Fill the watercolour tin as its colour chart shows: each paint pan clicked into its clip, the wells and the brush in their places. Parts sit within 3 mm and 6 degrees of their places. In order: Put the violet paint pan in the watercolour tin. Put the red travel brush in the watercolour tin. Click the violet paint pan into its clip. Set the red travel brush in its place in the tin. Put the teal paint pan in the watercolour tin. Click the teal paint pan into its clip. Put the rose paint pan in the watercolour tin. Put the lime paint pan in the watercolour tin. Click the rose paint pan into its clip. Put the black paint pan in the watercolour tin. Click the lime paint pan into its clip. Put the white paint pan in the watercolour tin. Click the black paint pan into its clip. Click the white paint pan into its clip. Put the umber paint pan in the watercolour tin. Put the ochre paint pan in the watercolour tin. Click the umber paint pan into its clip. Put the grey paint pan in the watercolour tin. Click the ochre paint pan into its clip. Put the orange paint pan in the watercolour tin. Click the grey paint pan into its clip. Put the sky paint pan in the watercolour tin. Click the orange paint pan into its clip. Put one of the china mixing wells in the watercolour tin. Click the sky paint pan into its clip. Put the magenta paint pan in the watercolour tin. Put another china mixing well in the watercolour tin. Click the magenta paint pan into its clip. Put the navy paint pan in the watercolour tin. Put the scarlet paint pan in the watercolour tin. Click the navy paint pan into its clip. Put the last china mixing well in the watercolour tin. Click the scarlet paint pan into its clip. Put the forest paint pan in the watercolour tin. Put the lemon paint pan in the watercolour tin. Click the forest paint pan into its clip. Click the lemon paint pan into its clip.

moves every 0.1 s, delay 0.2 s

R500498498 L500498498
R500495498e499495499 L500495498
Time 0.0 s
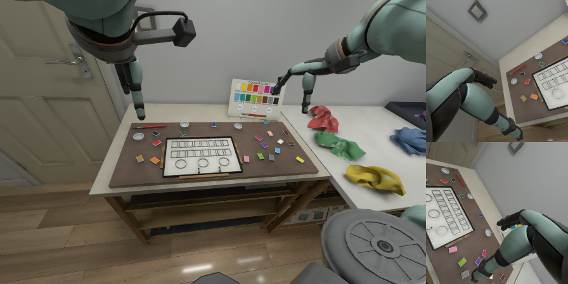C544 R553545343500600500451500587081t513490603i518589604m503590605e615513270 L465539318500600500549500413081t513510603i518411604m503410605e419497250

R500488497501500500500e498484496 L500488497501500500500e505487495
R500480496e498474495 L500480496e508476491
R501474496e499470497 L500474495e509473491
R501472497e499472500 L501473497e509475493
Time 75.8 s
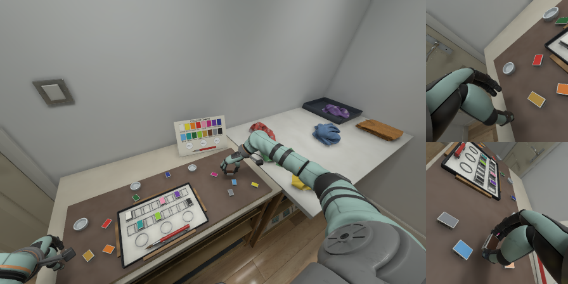C538 R521637370499600497400499506027t513519604i518558605m503559605e590590314 L399631287500600500569500428041t512488605i518434606m503434605e371554219

R465497474499518502500i499495499 L506501502500496500500
R465497474499518503500t501505499i499496499m500499499e493515495 L505502502500496500500
R464498474499518503500t501504499i500497499e487520495 L505502502500496500500
R464499474499518502500t500503499e482521496 L505501502500496501500
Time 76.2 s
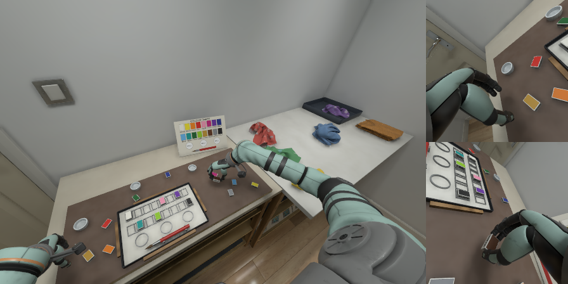C538 R505636359495600496406497534027t513519605i518558606m503559605e589593312 L401632288500600500574500432041t512488605i518434606m503434605e372556224

R465499474499518502500t500505499e477524494 L505501502500496500500
R465500475499518502500t500509499i500494499m500498500 L505502502500496500500
R465501474500518503500t501514497i499492498m500497499 L506502502500495500500
R465502474500518503500t501515497i499490498m501496499 L505502502500495500500
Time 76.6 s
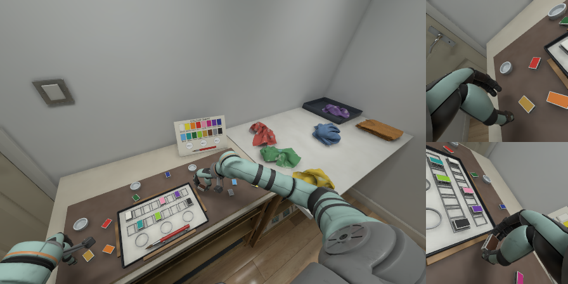C538 R489636347491600496419495558028t513518604i518558605m503559605e579604310 L403633289500600500578500437041t512488605i518434606m503434605e373558228

R466504474500518502500t501513497i499491498 L505502502500496500500
R467506475500518502500t501511497i500492498 L505502502501496500500
R473510480500516502500t501509498i500493498m500497499 L505502502501496500500
R480512485500512501500t501508499i500494499 L504502501500497500500
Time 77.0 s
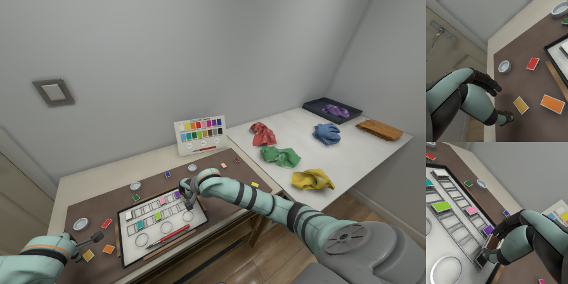C538 R473638337487599499438493578027t512520604i517558605m504559605e562616302 L405635291500600500582500443041t512488605i518434606m503434605e375560232

R490507491500507501500t501508499m500498500 L503501501500498500500
R498501496
R501500499501500500500
Rt501506499i500496499
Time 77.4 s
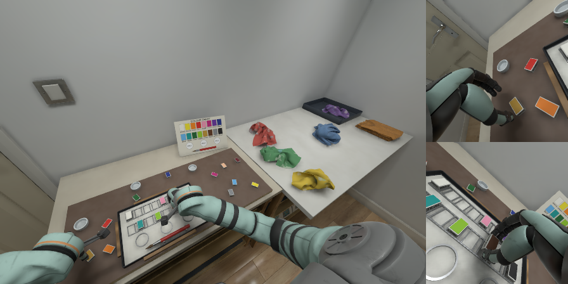C538 R466642332485599501451492587027t513519605i518558606m504559605e555621297 L407636292500600500584500446041t512488605i518434606m503434605e376562234

Rt501505499m500499499
Rt501504499i500497499
Rt501503500m500499500
R501498500t501505499
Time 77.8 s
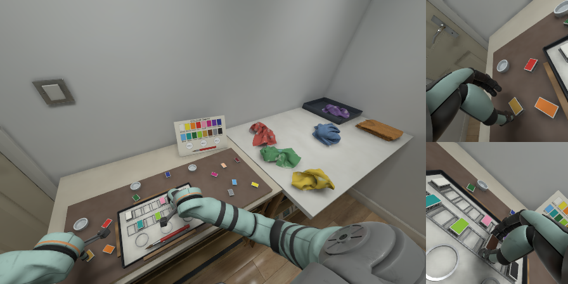C538 R466643332485599501451491587028t513519605i518559605m504560605e555621297 L407636292500600500584500446041t512488605i518434606m503434605e376562234

Rt501509498i499494499m500497499 L500499499
hold
hold
Ri500494499m500498500 L501498499
